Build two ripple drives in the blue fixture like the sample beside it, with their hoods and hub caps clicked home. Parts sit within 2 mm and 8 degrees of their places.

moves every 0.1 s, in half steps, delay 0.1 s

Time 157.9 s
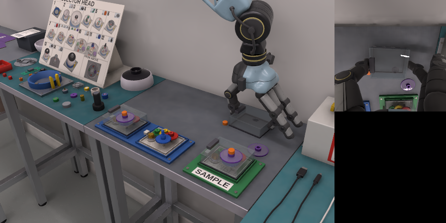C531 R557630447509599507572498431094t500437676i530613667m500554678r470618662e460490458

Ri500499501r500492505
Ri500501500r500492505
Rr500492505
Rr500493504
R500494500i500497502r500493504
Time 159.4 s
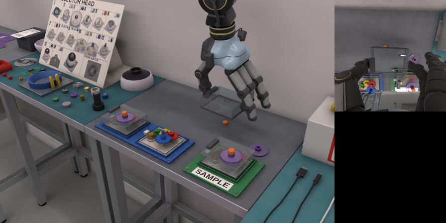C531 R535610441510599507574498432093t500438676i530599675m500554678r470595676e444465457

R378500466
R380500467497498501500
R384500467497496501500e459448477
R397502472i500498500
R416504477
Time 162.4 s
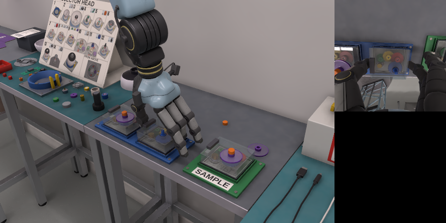C531 R492627430509599508576498435093t500438676i530595676m500554678r470595676e443452445

R499502497
hold
hold
hold
R500504500t500525499i500499500m500464494e499506508
R500506500e501508507
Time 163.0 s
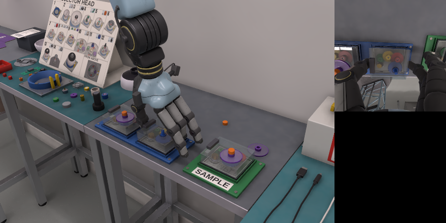C531 R492627429509599507576498435093t500438676i530595676m500554678r470595676e443453445

R499510502
R500512500
R500514500
R500518500
R500520500
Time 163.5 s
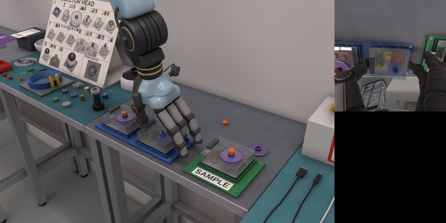C531 R492627429509599507576498435093t500438676i530594677m500554678r470595676e443453446

R500520500
R500522500
R500524500
R500524500
hold
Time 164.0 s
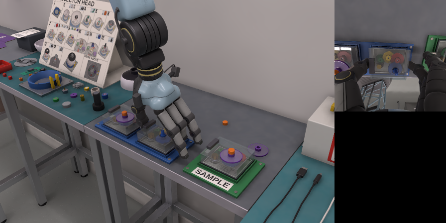C531 R492628430509599507576498435093t500438676i530594677m500554677r470595676e444454445

hold
hold
R500520500t500513500m500481499
R500516500t500501500m500500501
R500510500t500499500
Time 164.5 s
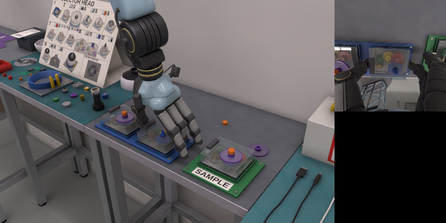C531 R492628429509599508576498435093t500437676i530594677m500554677r470595676e444454445

R500502500m500500501
R500496500t500499501m500499500
R499494502t500499501m500500499
R500494500t500496501m500503499
R500494500t500496501m500504500
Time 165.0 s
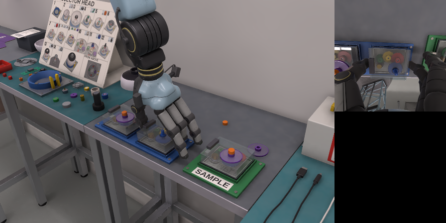C531 R492628430508599507576498435099t500435676i530594677m500557677r470595676e443453446

R500484500t500498500i500502499r500502499
R500470500t500496500i500515492m500504501r500515492
R500460500t500495500i500520489m500506501r500520489
R500462500i500520488m500506501r500520488
R500478500i500515489r500515489
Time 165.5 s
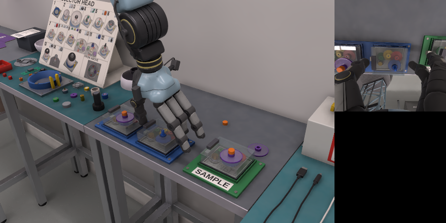C531 R492622430509599507576498435110t500429676i530606670m500563678r470607670e439450446

Rt500499500i500511491r500510492
Rt500501500
R500500500t500503499i500504496r500505496
Ri500502498
R500494500t500503500i500502499m500497500
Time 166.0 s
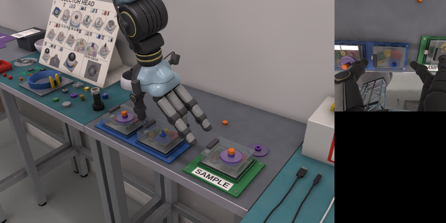C531 R492619430509599507576498435115t500428676i530623658m500566678r470623659e436448446

R503488499t500506500m500494500
R512482498500492500500t500509500m500491500
R526482495498482499500t500511500m500489500
R543486494497468501500t500509500m500489500
R558492491497452501500t500507500m500489500
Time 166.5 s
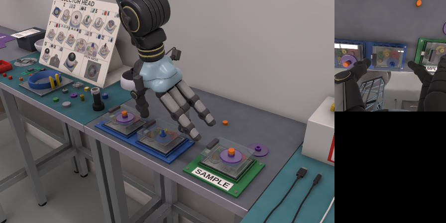C531 R494616429509599507579497439098t500436676i530625657m500558678r470623659e435447445

R569496489497438501500t500506500m500489494e538520485
R574496487498430499500t500507500m500488489e542522480
R576498487498424499500t500508500m500489485
R572500488496422499500t500509498m500490488
R572500488496420499500t500510493m500491493
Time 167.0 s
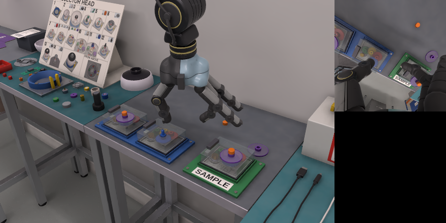C531 R511615427504600508599497489069t500446676i530625657m500538668r470623659e444452442

R569500489497420497500t500511488m500490497
R567500488499420497500t500511484m500491499
R567500488499420497500t500510487m500490499
R566500490497418497500t500508493m500494500e539522468
R568500491498418495500t500506498m500495500e537522467
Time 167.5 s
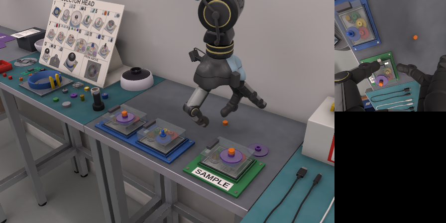C531 R528615423499600506582497557037t500464660i530625657m500524660r470623659e455457433

R569502489500420496500t500506500m500497500e539526462
R570508487501422496500t500505501e543532457
R567520488501424496500t500506501
R562534490502426494500t500506500
R549546491502436494500t500505500
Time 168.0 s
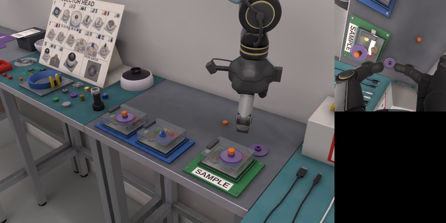C531 R546617420498600505525496597023t500472658i530625657m500519660r470623659e466465423

R533550494501448496500t500505500
R515546500501464496500t500501499m500498499
R506534500501480498500t500503498i500497502m500492497r500499501
R500522500501492498500t500502500i500499500m500499500r500502498
Rt500503499i500499501m500497499r500501499
